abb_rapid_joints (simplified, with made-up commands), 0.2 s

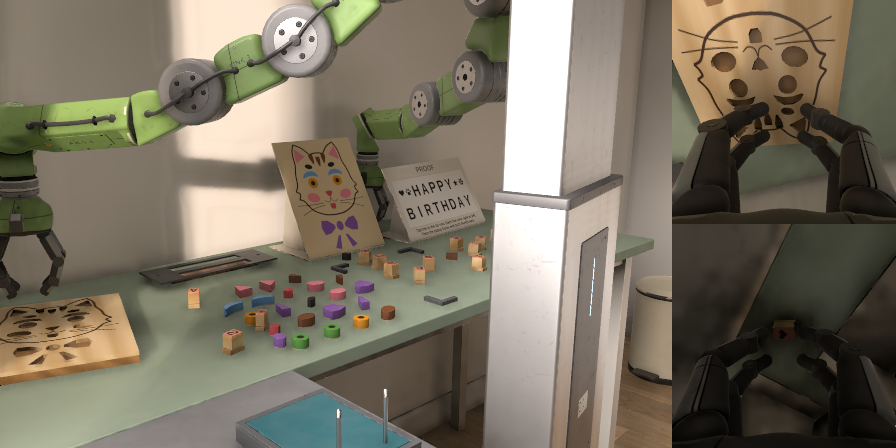R joints 26 12 46 26 150 99 -77, 537 -417 791, 3 -1 -100, -93 -36 -2, 31, tips 18 -23 147, 18 24 147, -18 23 146, -18 -23 147. L joints 31 48 6 31 148 103 -8, 583 499 835, 0 0 -100, 58 82 0, 34, tips 18 25 147, 18 -25 146, -18 -25 146, -18 25 146. Torso joints 745. Base. Camera -449 1031 1170, 59 -78 -22, -80 -60 0
T_ROB_R: MoveAbsJ [26.0,12.2,46.3,25.8,149.9,99.4,-77.5], v10, fine, tool0;
T_ROB_R: g_MoveTo 31.1;
T_ROB_R: Set_thumb [18.2,-23.3,146.7];
T_ROB_R: Set_index [18.4,23.8,146.6];
T_ROB_R: Set_middle [-18.4,23.0,146.2];
T_ROB_R: Set_ring [-18.4,-23.0,146.7];
T_ROB_L: MoveAbsJ [31.2,47.9,6.2,31.3,148.3,102.6,-8.4], v10, fine, tool0;
T_ROB_L: g_MoveTo 33.8;
T_ROB_L: Set_thumb [18.4,25.1,146.8];
T_ROB_L: Set_index [18.4,-24.6,146.4];
T_ROB_L: Set_middle [-18.4,-24.7,146.4];
T_ROB_L: Set_ring [-18.4,24.8,146.4];
Set_torso [744.7];
Set_base [0.0,0.0,0.0];

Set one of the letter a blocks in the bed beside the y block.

T_ROB_R: MoveAbsJ [26.0,12.3,46.3,25.8,149.9,99.4,-77.5], v10, fine, tool0;
T_ROB_R: g_MoveTo 30.1;
T_ROB_R: Set_thumb [18.2,-21.7,146.7];
T_ROB_R: Set_index [18.4,22.2,146.6];
T_ROB_R: Set_middle [-18.4,22.9,146.2];
T_ROB_R: Set_ring [-18.4,-21.7,146.7];
T_ROB_L: MoveAbsJ [31.1,47.3,6.6,31.7,148.1,103.2,-8.4], v20, fine, tool0;
T_ROB_L: Set_thumb [18.4,25.9,146.7];
T_ROB_L: Set_index [18.4,-24.7,146.3];
T_ROB_L: Set_middle [-18.4,-24.7,146.3];
T_ROB_L: Set_ring [-18.4,25.3,146.4];
Set_base [0.1,0.0,0.0];
